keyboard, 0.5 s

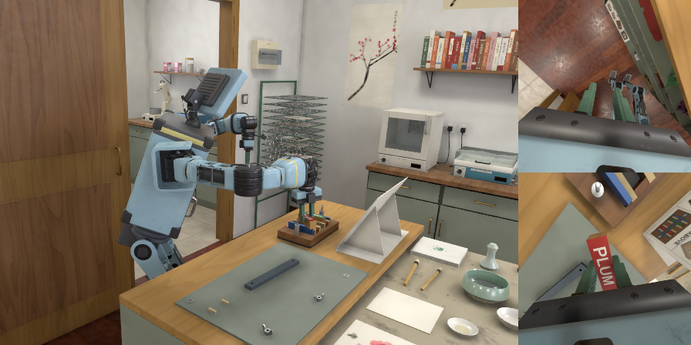R 217 586 1510, 9 100 0, 92 -8 38, 28. L -41 502 2076, 0 100 0, 10 0 -100, 30. Base. Camera 742, 1 26 97, 100 -4 0

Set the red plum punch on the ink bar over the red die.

R> d12 f2 w130 i1 q25 l1 x8
